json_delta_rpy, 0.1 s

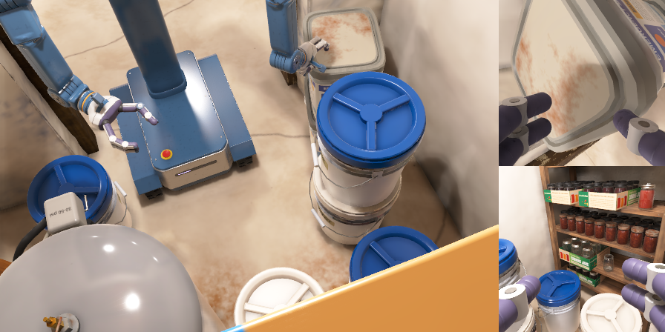R 589 -78 967, 75 63 -20, 64 -76 0, 66, tips 0 -42 146, 12 40 146, -12 40 146. L 364 495 741, -41 60 -69, 30 -62 -72, 50, tips 0 34 145, 12 -32 147, -12 -33 147. Camera 1345 49 2024, -47 8 -88, 33 94 -9

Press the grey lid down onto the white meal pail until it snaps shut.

{"left": {"position": {"x": 4.2, "y": -7.3, "z": -3.8}, "rotation": {"roll": 3.1, "pitch": 0.8, "yaw": -2.3}}}
